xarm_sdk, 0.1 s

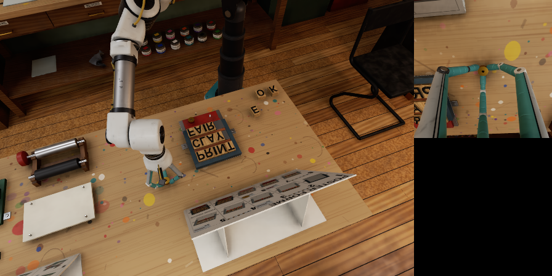R 222 -850 12, -1 0 -100, -94 -34 1, 20, tips 0 -17 198, 14 9 198, -14 8 198. Base. Camera 559 -1060 839, -32 44 -84, 83 55 -3
arm.set_servo_cartesian([221.6, -849.5, 12.4, 179.7, 0.1, -70.3])
arm.set_gripper_position(100)
arm.move_thumb(0.0, -17.1, 198.2)
arm.move_index(14.5, 8.5, 198.2)
arm.move_middle(-14.0, 7.9, 198.3)
base.move(0.0, 0.0, 0.0)

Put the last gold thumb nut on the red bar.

arm.set_servo_cartesian([222.5, -849.3, 37.2, 179.7, 0.1, -70.3])
arm.set_gripper_position(80)
arm.move_thumb(0.0, 8.9, 188.2)
arm.move_index(-17.5, -10.5, 183.2)
arm.move_middle(18.0, -10.1, 183.3)
base.move(0.1, -0.1, 0.0)
